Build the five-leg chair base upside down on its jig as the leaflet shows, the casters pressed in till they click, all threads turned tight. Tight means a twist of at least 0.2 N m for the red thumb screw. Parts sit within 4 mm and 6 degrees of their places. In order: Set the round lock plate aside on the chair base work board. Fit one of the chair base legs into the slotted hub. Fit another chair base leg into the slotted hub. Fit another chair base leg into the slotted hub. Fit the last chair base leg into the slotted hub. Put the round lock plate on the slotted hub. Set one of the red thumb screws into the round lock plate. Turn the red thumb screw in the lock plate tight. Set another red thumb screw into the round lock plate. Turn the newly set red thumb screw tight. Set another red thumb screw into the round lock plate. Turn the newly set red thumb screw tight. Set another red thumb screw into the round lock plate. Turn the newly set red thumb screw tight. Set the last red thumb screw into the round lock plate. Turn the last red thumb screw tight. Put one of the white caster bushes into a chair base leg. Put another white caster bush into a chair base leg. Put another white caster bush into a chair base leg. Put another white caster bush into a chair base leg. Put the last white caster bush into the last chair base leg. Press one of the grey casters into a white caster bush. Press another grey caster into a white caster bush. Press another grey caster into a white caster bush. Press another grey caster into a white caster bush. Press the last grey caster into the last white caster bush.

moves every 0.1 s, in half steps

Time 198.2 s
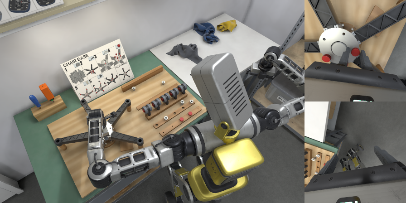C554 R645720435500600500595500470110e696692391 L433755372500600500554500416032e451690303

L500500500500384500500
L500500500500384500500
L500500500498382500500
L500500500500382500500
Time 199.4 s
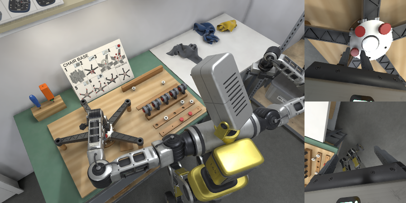C554 R645720435500600500595500470110e696692391 L433755372500600500494500600032e451691303

L500500500500442500468
L500500500500470500500
hold
hold
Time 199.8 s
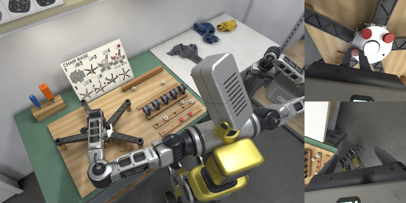C554 R645720435500600500595500470110e696692391 L434755372500600500474500597024e451691303

L500500502500506500500
L500500502500530500500
L500500502500560500500
L500500500500588500500
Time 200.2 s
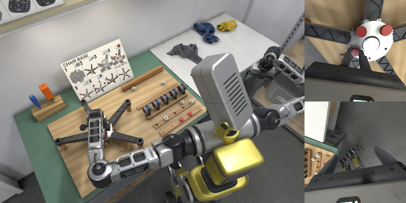C554 R645720435500600500595500470110e696692391 L434755372500600500506500600024e451691303

L500500500500608500500
L500500500500616500500
L500500500500618500500
L500500500500618500500
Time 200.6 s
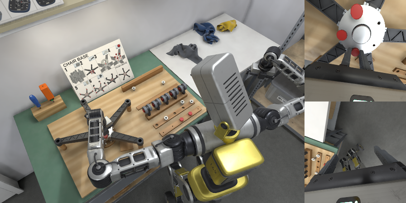C554 R645720435500600500595500470110e696692391 L434755372500600500581500559024e451691303

L500500500500616500500
L500500500500616500500
L500500500500618500500e498506498
L500500500500618500500
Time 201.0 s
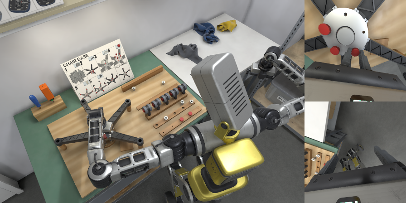C554 R645720435500600500595500470110e696692391 L434755372500600500597500474024e451691303

L500500500500618500500
L500500500500618500500
L498500500500616500500
L498500500500616500500
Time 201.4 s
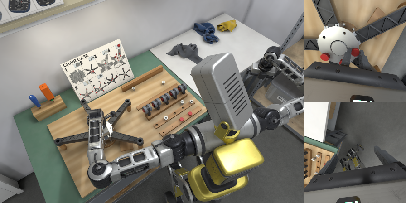C554 R645720435500600500595500470110e696692391 L434755372500600500540500408024e451691303

L498500500500618500500
L498500502500618500500
L498500502500616500500
L498500502500616500500
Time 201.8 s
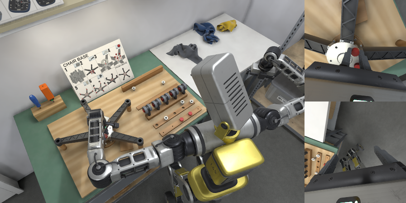C554 R645720435500600500595500470110e696692391 L434755372500600500454500411024e451691303

L498500502500612500500
L498500502500588500500e498506500
L498500502500558500500
L498500502502530500500
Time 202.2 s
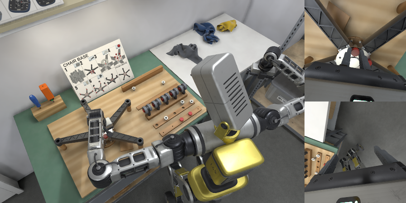C554 R645720435500600500595500470110e696692391 L434756372500600500413500451024e451691303

hold
hold
L500500502500500500510
L500500502500500500508
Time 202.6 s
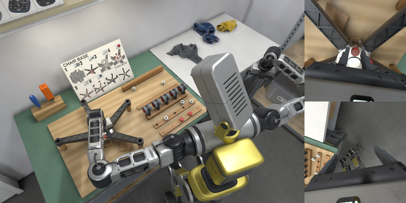C554 R645720435500600500595500470110e696692391 L434755372500600500412500453034e451691303

hold
L500500500
L500500500500494500500
L500500500500468500500
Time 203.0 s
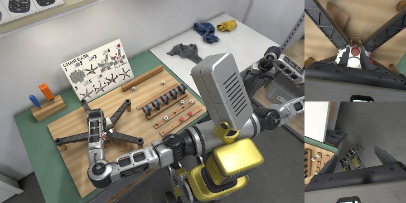C554 R645720435500600500595500470110e696692391 L434755372500600500414500449032e451691303

L500500500500440500500
L500500500500412500500
L500500500500392500500
L500500500500384500500
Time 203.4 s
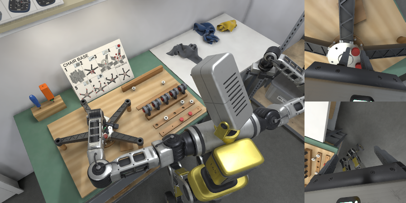C554 R645720435500600500595500470110e696692391 L433755372500600500468500405032e451691303

L500500500500384500500
L500500500500384500500
L500500500500382500500
L500500500500382500500
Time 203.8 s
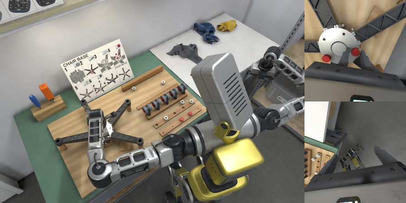C554 R645720435500600500595500470110e696692391 L433756372500600500554500416032e451691303

L500500500500384500500e498506500
L500500500500384500500
L500500500500382500500
L500500498500382500500
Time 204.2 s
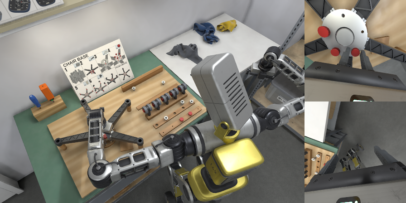C554 R645720435500600500595500470110e696692391 L433756372500600500599500489032e451691303

L500500500500384500500
L500500500500384498500
L500500500500382498500
L500500500500382500500
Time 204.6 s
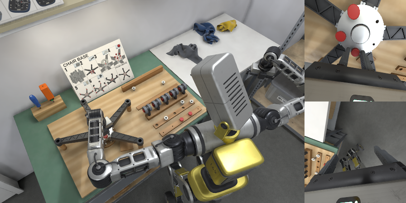C554 R645720435500600500595500470110e696692391 L433755372500600500570500571032e451691303

L500500500500382500500
L500500500500384500500
L500500500500388500500e498506498
L500500500500412500500
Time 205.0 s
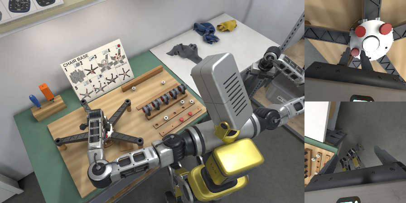C554 R645720435500600500595500470110e696692391 L433755372500600500493500600032e451691303

L500500500500442500468
L500500500500472500500
L500500500500492500500
hold
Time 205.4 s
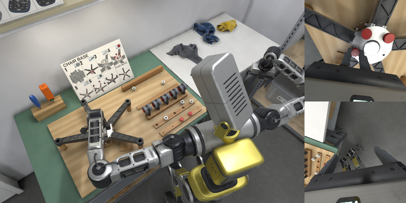C554 R645720435500600500595500470110e696692391 L433756372500600500474500597023e451691303

L500500502500504500500
L500500502500528500500
L500500502500558500500
L500500502500584500500
